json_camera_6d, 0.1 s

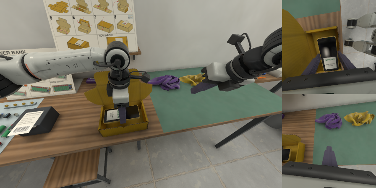R 239 -16 422, -16 29 94, 99 11 13, 0. L -84 85 429, -9 72 69, 19 69 -70, 74. Base. Head 0 43. Camera 456, 0 -73 -68
{"right": {"position": [0.239, -0.016, 0.422], "rotation": [0.071, -0.951, 0.302, 0.985, 0.115, 0.128], "gripper": 0.000}, "left": {"position": [-0.084, 0.085, 0.429], "rotation": [0.979, -0.066, 0.193, 0.185, 0.688, -0.702], "gripper": 0.074}, "base": [0.000, 0.000, 0.000], "head": [-0.001, 0.750]}

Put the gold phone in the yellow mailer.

{"right": {"position": [0.239, -0.016, 0.422], "rotation": [0.071, -0.951, 0.302, 0.985, 0.115, 0.128], "gripper": 0.000}, "left": {"position": [-0.084, 0.090, 0.445], "rotation": [0.979, -0.066, 0.194, 0.185, 0.688, -0.702], "gripper": 0.069}, "base": [0.000, 0.000, 0.000], "head": [-0.001, 0.750]}
